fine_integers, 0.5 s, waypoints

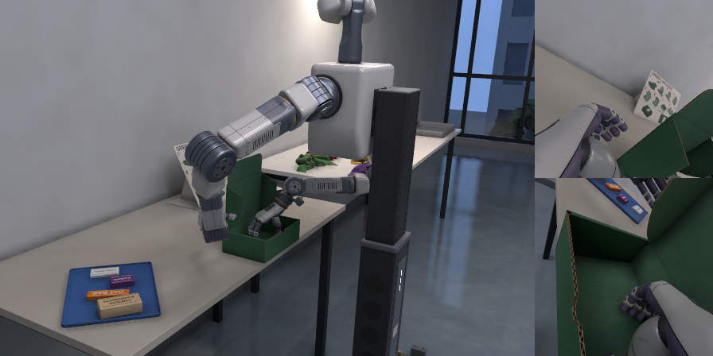R 332 -26 797, 1 1 -100, 66 76 1, 60, tips 15 7 123, 21 81 125, 4 82 125, -13 84 122, -27 85 109. L 386 171 943, 1 -98 -22, -100 -1 0, 66, tips 15 -6 124, 21 -86 125, 4 -86 125, -12 -85 122, -27 -88 109. Base. Camera -541 1512 1509, 48 -84 -26, -86 -50 3
33224,-2631,79666,10971,29398,196,5950,1492,720,12349,2095,8098,12511,412,8241,12472,-1250,8352,12175,-2708,8547,10913,38648,17092,94319,13801,-13646,11077,6552,1504,-568,12414,2137,-8620,12542,407,-8619,12511,-1207,-8540,12160,-2741,-8759,10888,0,0,0

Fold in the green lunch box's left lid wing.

37849,-2782,78455,10950,29380,291,4874,1538,1884,12348,2051,7823,12490,419,8063,12454,-1244,8295,12170,-2718,8513,10919,40378,25917,95454,14471,-16496,8944,6267,1489,-785,12422,2138,-8566,12543,405,-8615,12502,-1203,-8538,12148,-2735,-8769,10881,-2,-4,-1
